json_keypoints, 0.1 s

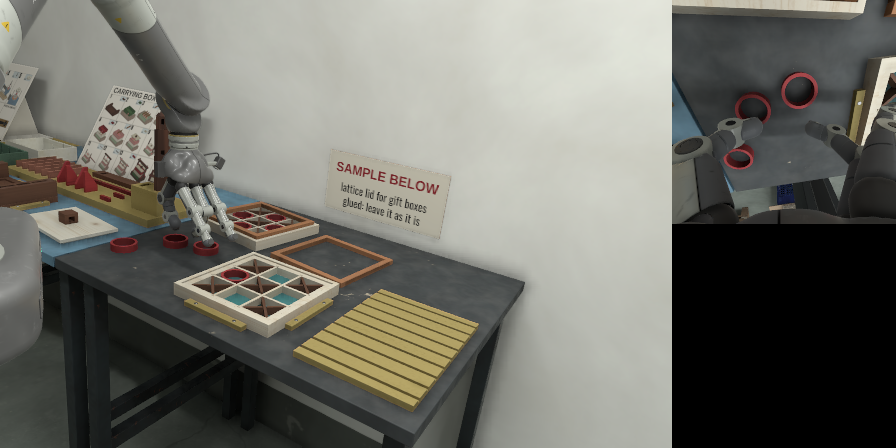R 435 444 51, 3 -7 -100, 33 -94 8, 54, tips 0 -40 162, 30 122 159, 0 37 165, -30 124 157. Camera 175 -613 447, 49 81 -31, 87 -48 11
{"arm": {"points": [431.9, 452.3, 170.6, 422.7, 478.4, 48.1, 447.3, 409.1, 53.7], "thumb": [0.0, -39.5, 162.4], "index": [30.3, 122.0, 159.4], "middle": [0.0, 37.5, 164.9], "ring": [-30.3, 124.4, 157.1]}}

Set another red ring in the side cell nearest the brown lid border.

{"arm": {"points": [428.0, 478.6, 164.3, 424.8, 504.5, 41.5, 433.2, 431.7, 47.9], "thumb": [0.0, -39.7, 162.3], "index": [30.3, 125.7, 155.8], "middle": [0.0, 37.6, 165.1], "ring": [-30.3, 124.8, 156.7]}}
